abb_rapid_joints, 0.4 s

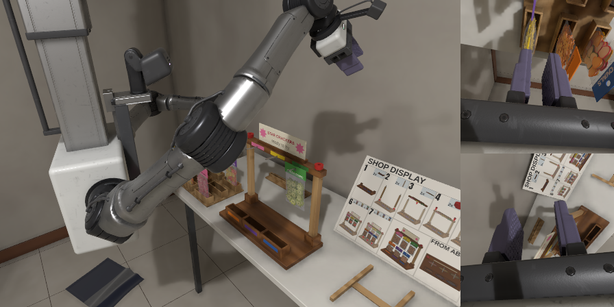R joints 140 34 -101 56 -82 86 65, 611 -330 659, 71 0 -71, -49 -72 -49, 38. L joints 104 65 -98 112 95 -91 -26, 477 348 210, 5 1 -100, -95 -30 -5, 16. Torso joints 188. Camera 120 -941 801, 27 86 -44, 94 -32 -4
T_ROB_R: MoveAbsJ [140.2,34.1,-100.6,56.1,-82.2,86.2,64.9], vmax, fine, tool0;
T_ROB_R: g_MoveTo 37.6;
T_ROB_L: MoveAbsJ [103.7,64.9,-97.6,111.6,94.7,-91.1,-26.2], vmax, fine, tool0;
T_ROB_L: g_MoveTo 16.1;
Set_torso [187.5];

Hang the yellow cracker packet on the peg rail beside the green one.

T_ROB_L: MoveAbsJ [101.3,66.9,-98.1,108.2,94.9,-90.6,-31.6], vmax, fine, tool0;
